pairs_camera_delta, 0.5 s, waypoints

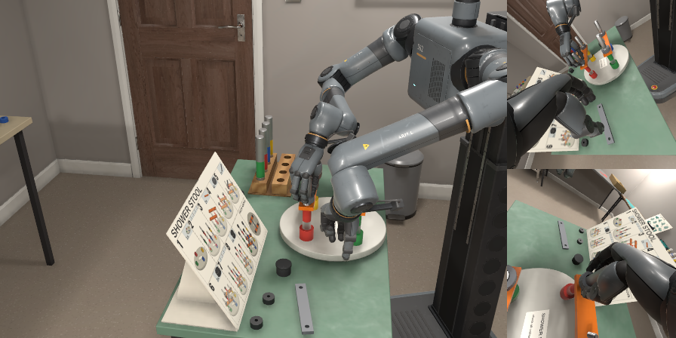R 152 71 1467, 4 88 47, -64 38 -67, 30, tips 17 23 123, 26 69 124, 6 70 124, -14 43 56. L 194 165 1157, 2 89 46, 15 45 -88, 49, tips 17 -14 123, 27 -79 125, 6 -79 125, -13 -40 67. Base. Camera 916, -3 -89 -46

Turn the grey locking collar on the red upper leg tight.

R: position x=-3 y=+2 z=+0 rotation rx=+2.0 ry=+50.3 rz=+26.7 grip=-15 thumb thumb_x=+3 thumb_y=+29 thumb_z=-9 index index_x=-1 index_y=-12 index_z=-3 middle middle_x=+0 middle_y=-14 middle_z=-5 ring ring_x=+0 ring_y=+0 ring_z=+0 | L: position x=-1 y=+0 z=+0 grip=+1 thumb thumb_x=+0 thumb_y=+0 thumb_z=+0 index index_x=+0 index_y=+0 index_z=+0 middle middle_x=+0 middle_y=+0 middle_z=+0 ring ring_x=+0 ring_y=+0 ring_z=+0 | base forward=+0 left=+0 turn_left=+0.0
